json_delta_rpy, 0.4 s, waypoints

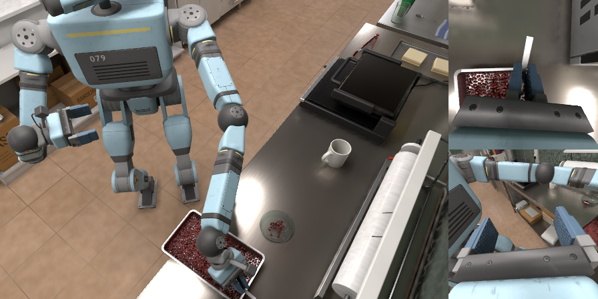R 464 -54 378, -29 95 -7, 96 29 -5, 94. L 911 324 107, 52 40 -75, 61 -79 0, 9. Camera 1101 253 1023, -59 8 -80, 15 99 0

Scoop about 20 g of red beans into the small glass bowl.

{"right": {"position": {"x": 0.4, "y": -0.1, "z": -0.1}}, "left": {"position": {"x": -13.1, "y": -10.1, "z": -32.5}, "rotation": {"roll": -0.1, "pitch": -0.1, "yaw": -1.0}, "grip": 0.00}}
